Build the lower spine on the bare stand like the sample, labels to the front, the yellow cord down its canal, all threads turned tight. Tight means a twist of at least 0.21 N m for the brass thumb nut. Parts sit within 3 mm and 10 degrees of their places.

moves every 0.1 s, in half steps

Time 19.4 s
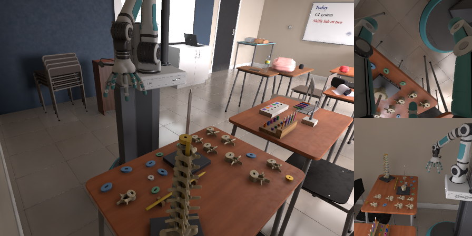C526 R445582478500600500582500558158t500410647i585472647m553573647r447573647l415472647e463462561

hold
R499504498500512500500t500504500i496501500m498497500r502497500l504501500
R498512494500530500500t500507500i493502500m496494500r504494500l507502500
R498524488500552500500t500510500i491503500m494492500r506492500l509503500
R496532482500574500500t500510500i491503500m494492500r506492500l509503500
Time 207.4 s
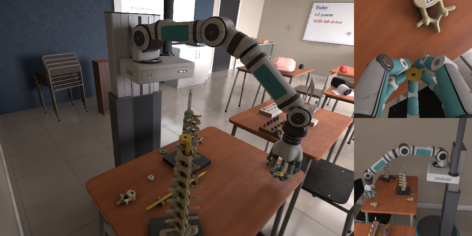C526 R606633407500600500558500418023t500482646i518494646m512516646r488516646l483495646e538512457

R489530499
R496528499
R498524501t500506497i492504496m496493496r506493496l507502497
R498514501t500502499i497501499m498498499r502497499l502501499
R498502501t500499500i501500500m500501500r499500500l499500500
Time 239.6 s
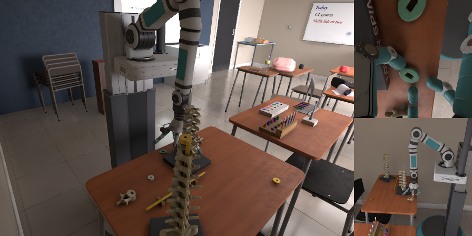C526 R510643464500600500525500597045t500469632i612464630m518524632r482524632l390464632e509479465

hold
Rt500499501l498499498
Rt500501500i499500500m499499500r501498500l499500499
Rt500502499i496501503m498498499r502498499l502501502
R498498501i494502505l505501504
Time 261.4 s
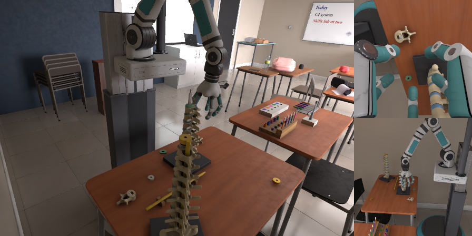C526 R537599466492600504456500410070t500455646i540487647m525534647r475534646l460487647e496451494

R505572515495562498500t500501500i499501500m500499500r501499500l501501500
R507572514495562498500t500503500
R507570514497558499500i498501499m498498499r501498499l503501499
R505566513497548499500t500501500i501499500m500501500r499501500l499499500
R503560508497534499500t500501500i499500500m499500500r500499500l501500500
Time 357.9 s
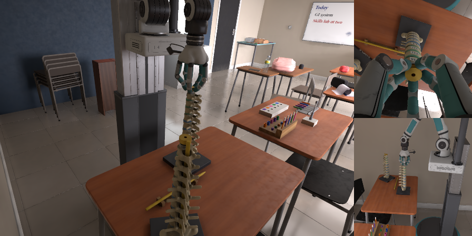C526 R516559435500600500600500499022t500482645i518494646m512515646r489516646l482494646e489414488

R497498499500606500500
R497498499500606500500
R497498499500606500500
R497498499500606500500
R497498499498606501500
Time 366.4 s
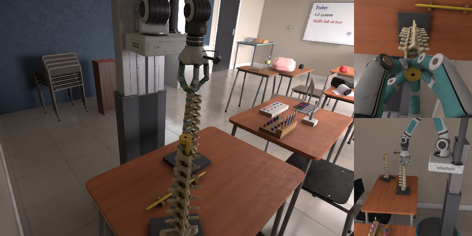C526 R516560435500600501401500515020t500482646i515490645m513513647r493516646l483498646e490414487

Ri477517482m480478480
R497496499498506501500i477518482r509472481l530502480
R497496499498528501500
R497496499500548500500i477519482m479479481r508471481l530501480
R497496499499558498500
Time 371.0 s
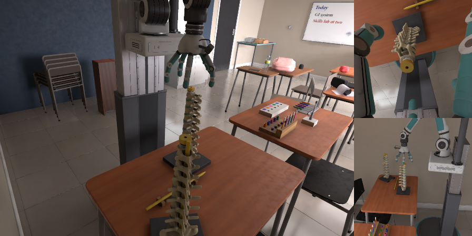C526 R514551431500600501411500546143t500423647i610464632m547565647r453565647l391464632e486412492

R475498452500462500500t500505500m494492499r506492499
R471500446498456501500t500504500m494492500r506492500
R469502441497452499500t500505500m494491500r506491500
R471506440500450500500t500506500m493491500r507491500
R471510440500448500500t500507500m493491500r507490500
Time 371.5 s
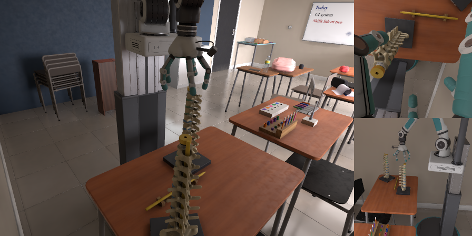C526 R508551416500600500400500506116t500431647i610464632m538552646r462552646l390464632e486415482

R472516444500448500500t500507500m493491500r507491500
R474520448498448501500t500507500m493490500r507490500
R475526452498448501500t500508500m493490500r507490500
R476532455499448498500t500508500m493490500r507490500
R477538457499448498500t500508500m493491500r507490500
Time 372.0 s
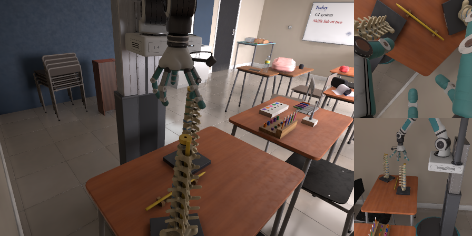C526 R501558402500600501409501458085t500443647i610464632m528538647r472538647l390464632e485422470

R480544460498448501500t500509500m493490500r507491500
R481550464498448501500t500510500m493490500r507491500
R483554468498448501500t500511500m493490500r507490500
R483556470498448501500t500511500m493490500r507490500
R485558474500448500500t500511500m494491500r506491500
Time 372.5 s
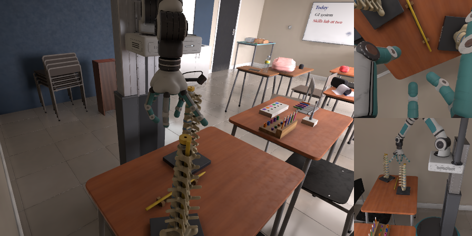C526 R496572391500600500440500420052t500458647i610464632m518524647r482524647l390464632e485432456

R486560473499450498500t500511500m497496500r503496500
R486560473499450498500t500511500m497497500r502497500
R485560474498450501500t500512500
R484560472498450501500t500502499m497496499r503496499
R486558473498450501500t500501500m500499500r501499500l497499497
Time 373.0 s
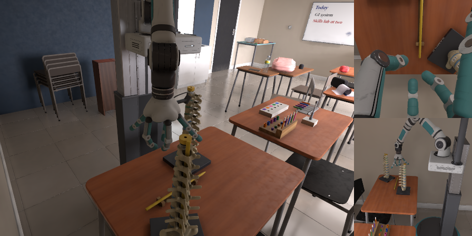C526 R493589383500600500483500402032t500474647i610464632m513519647r486519647l390464632e484445444

R486558473500450500500t500502500
R486560473500450500500t500503499m500499499r501499499
R486560473497452499500t500506498i501500499m497497498r502497498l499500499
R486560473497450499500t500502500i503499497m500501500r499501500l497499497
R486558473500450500500l496499496
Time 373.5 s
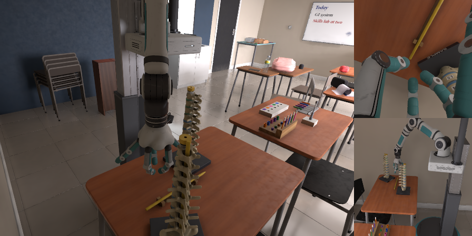C526 R489606375500600500529500404026t500478645i609465633m512516646r488516645l391465633e483461435

R485558475500452500500l496499496
R487558475498454501500
R489554480498462501500i504499496
R493550486498472501500
R495544491498482501500
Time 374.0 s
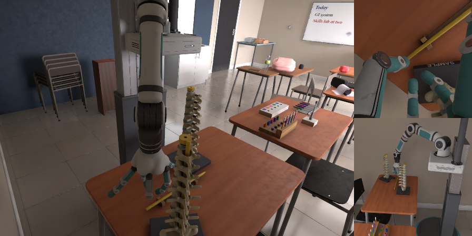C526 R486621369500600501563501422030t500477646i610464632m513518646r486519646l390465632e482477430

R497538497500490500500
R497526499499496498500
R500518500497498499500
R501508502
hold
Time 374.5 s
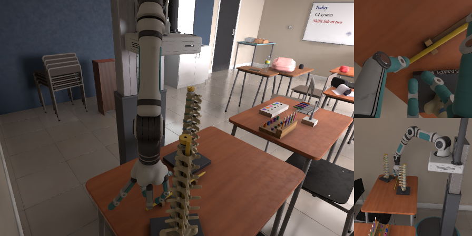C526 R486629368500600500567500426030t500477646i611464631m513518646r486519646l390465632e481483428

hold
hold
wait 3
R501496504
hold
R501498502
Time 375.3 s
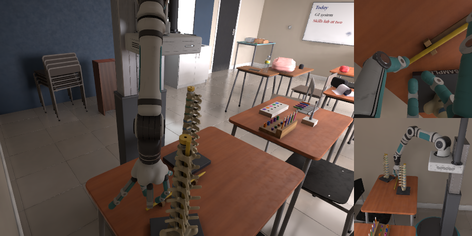C526 R486628368500600500567500425030t500477646i611464631m513518646r486519646l390465632e481483428

hold
R501502502
R504518505
R507536508
R505540509
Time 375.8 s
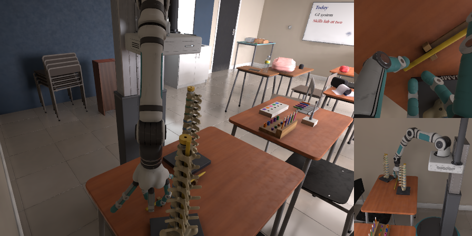C526 R487634369500600500567500425030t500477646i611464631m513518646r486519646l390465632e482487428

R504536505500500500500
R501530504
R501526502
R499514503
R498504501
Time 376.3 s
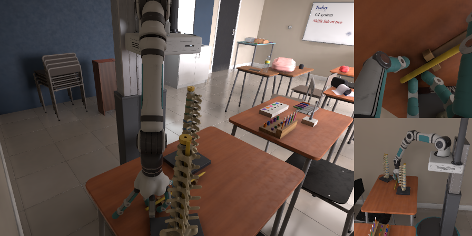C526 R487640370500600500567500425028t500477646i611464631m513518646r488517645l390465632e482493428

hold
Rr498503502
R500502500502500499500
R498494501506500494500t500499501r497504502
R496488499513500487500t500501500i502499498m500499500r499502501
R495488498517500482500t500502500m499499500r500501500
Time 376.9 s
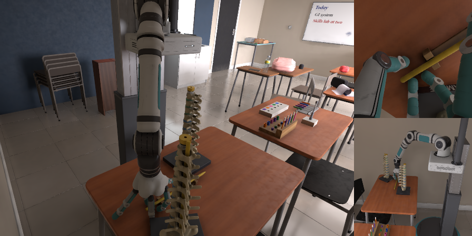C526 R487639369505600504567500425029t500477647i611464631m513518646r487518646l390465632e480495427

R496492499518500479500t500502499i501499499m499498499r501498499l498499498
R498496501t500502499i499500500r502498499l499499499
R501498502504500494500i499500501l500499500
Rr501499500l500500499
R499498503500500500500i496501503l501500500
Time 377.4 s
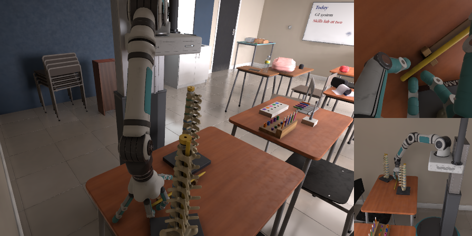C526 R487638369515598513567500425025t500480646i610464631m512517646r489516646l391464633e477499427

Rt500499501i502499498m500501501r499501501l496499496
Rt500503501m498498501r501498501
Rr502497501
Rt500505500m497496500r503496500
Rt500505500i501500499m497496500r503495500
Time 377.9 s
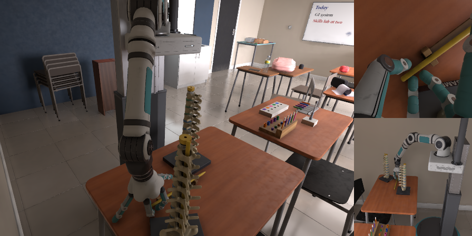C526 R487638369514598513567500425019t500483647i612463630m511515647r490514647l390464632e477499427

Rt500505500m497496500r503495500l497499497
Rt500505500m497496500r503495500
Rt500505500m497495500r504495500
Rt500502500m497495500r501498499
Rt500500499m496495500r501499499
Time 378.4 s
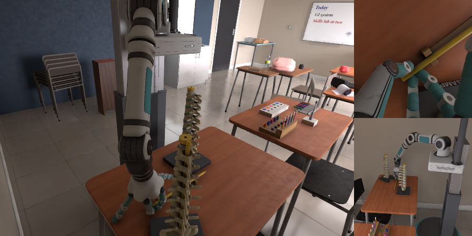C526 R487638369514598513567500425008t500488648i613463629m507510648r493509648l390464632e477499427

Rt500504498i499500501m498498498r503496498l498499498
Ri497501503r503496498l499500499
Ri496502504
R501498502i497501503l500501500
hold
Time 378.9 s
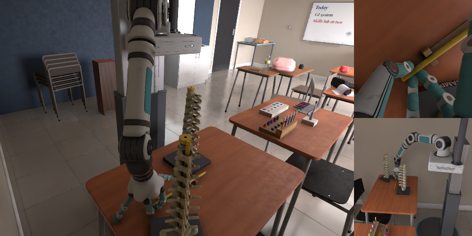C526 R487638369514598513567500425008t500488647i609465632m507510647r493509648l392465634e477499427

hold
R502480506
R504462507
R506450506498500501500
R507448508
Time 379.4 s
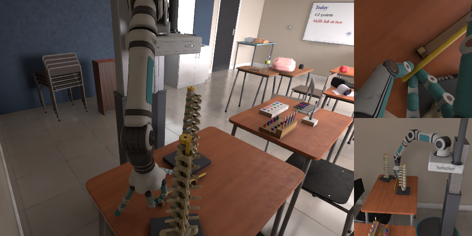C526 R488631370514598512567500425008t500488647i609464633m507510647r493509648l394466635e477492427

R509446508
R510446511
R514438516499500503500
R520426521498500505500
R530416526496500506500
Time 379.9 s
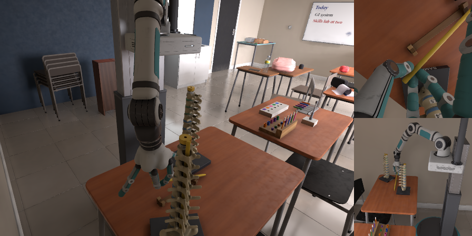C526 R492614374512599510567500425007t500488647i609464633m507510647r493509648l394466635e480474430

R536410532496500506500
R543410538494500506500
R547416545494500506500
R553422550496500506500
R556428553496500508500
